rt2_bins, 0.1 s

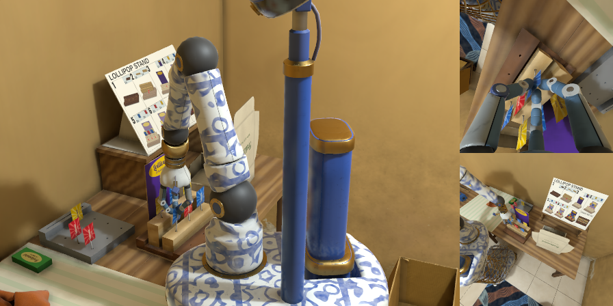R 230 -295 147, 4 -5 -100, 88 -47 6, 9, tips 0 -14 147, 10 6 145, -9 6 145. Base. Camera 152 1219 1038, -5 -90 -43, -100 6 0

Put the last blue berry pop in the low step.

0 129 127 126 129 126 128 255 128 128 128 128 128 128 128 128 128 128 128 128
